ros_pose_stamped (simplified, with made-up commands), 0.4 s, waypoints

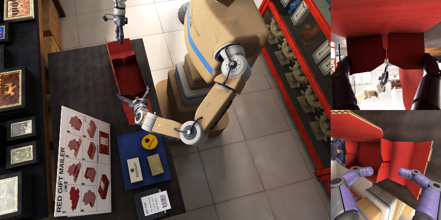R 447 -175 115, 21 60 -77, 15 -80 -59, 45, tips 0 -31 130, 0 31 130. L 424 95 48, 9 -88 -47, 100 8 4, 126, tips 0 80 143, 0 -77 144. Base. Camera 441 700 1191, -13 -38 -92, -97 23 4
right_pose: {position: {x: 0.4472, y: -0.1748, z: 0.1153}, orientation: {x: -0.939, y: -0.038, z: -0.125, w: 0.317}}
right_gripper: {position: 0.0454}
right_thumb: {thumb_x: 0.0000, thumb_y: -0.0314, thumb_z: 0.1300}
right_index: {index_x: 0.0000, index_y: 0.0306, index_z: 0.1303}
left_pose: {position: {x: 0.4244, y: 0.0953, z: 0.0477}, orientation: {x: 0.587, y: 0.624, z: -0.337, w: 0.390}}
left_gripper: {position: 0.1261}
left_thumb: {thumb_x: 0.0000, thumb_y: 0.0805, thumb_z: 0.1428}
left_index: {index_x: 0.0000, index_y: -0.0772, index_z: 0.1443}
base: {forward: 0.0000, left: 0.0000, turn_left: 0.000}

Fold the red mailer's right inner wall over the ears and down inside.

right_pose: {position: {x: 0.4523, y: -0.2456, z: 0.0939}, orientation: {x: -0.894, y: -0.034, z: -0.149, w: 0.422}}
right_thumb: {thumb_x: 0.0000, thumb_y: -0.0318, thumb_z: 0.1309}
right_index: {index_x: 0.0000, index_y: 0.0304, index_z: 0.1303}
left_pose: {position: {x: 0.4238, y: 0.0949, z: 0.0454}, orientation: {x: 0.587, y: 0.625, z: -0.339, w: 0.387}}
left_thumb: {thumb_x: 0.0000, thumb_y: 0.0635, thumb_z: 0.1488}
left_index: {index_x: 0.0000, index_y: -0.0482, index_z: 0.1523}
base: {forward: 0.0000, left: -0.0001, turn_left: 0.000}
